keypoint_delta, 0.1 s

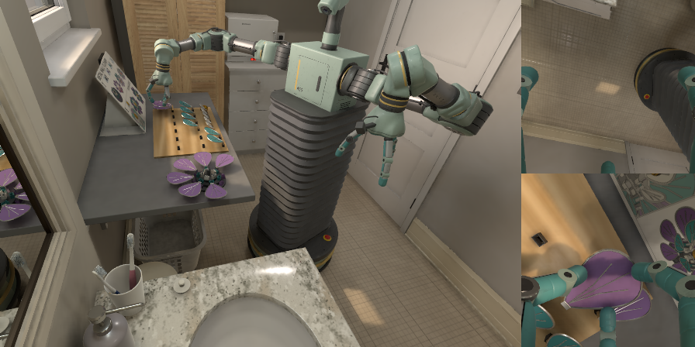R -445 542 1319, -17 98 -5, -73 -9 68, 52, tips 0 -32 146, 31 17 146, -30 17 146. L 320 369 608, 0 100 0, -89 0 46, 142, tips 0 82 147, 71 -41 147, -71 -41 147. Base. Camera 645, 5 58 81, 100 -9 0

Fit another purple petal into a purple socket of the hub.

R518457469488498504521504496t500509498i485493495m514493495 L500500500500500500500500500 B500500500
